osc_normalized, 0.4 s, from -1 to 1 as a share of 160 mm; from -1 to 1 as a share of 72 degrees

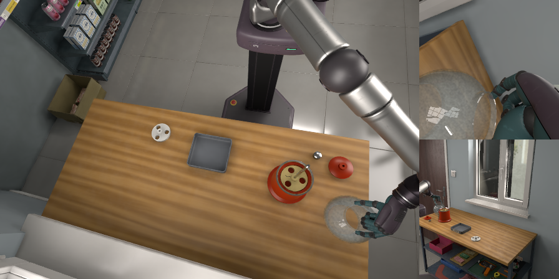R 643 378 147, 5 -54 -84, 100 4 3, 50, tips 15 2 125, 15 89 125, 7 45 63, -10 43 56, -22 42 51. Base. Camera 735 28 939, -31 -20 -93, -23 96 -14

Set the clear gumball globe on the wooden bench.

[0.004, -0.007, -0.020, 0.000, 0.000, 0.000, -0.32, -0.012, -0.151, -0.001, -0.007, 0.159, -0.002, 0.000, -0.007, 0.019, 0.001, -0.005, 0.013, -0.002, -0.006, 0.013, 0.000, 0.000, 0.000]
